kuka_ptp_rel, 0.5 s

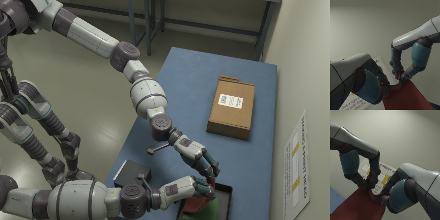R joints 57 41 -46 73 -60 5 116, 951 -275 1039, 71 31 -63, 58 26 77, 0, tips 23 57 150, 30 75 156, 5 70 156. L joints 73 9 -73 65 -30 -30 90, 949 -202 1040, 70 -31 -64, -59 25 -77, 0, tips 23 -55 150, 30 -74 156, 6 -70 155. Torso joints 545. Base. Camera 950 -733 1939, -20 65 -74, 96 29 0

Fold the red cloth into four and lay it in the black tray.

R: PTP_REL {A1 0.31, A2 -3.95, A3 2.71, A4 -6.15, A5 -0.34, A6 4.25, A7 -3.28}
L: PTP_REL {A1 0.16, A2 -2.45, A3 0.01, A4 -6.77, A5 -2.85, A6 3.73, A7 3.14}
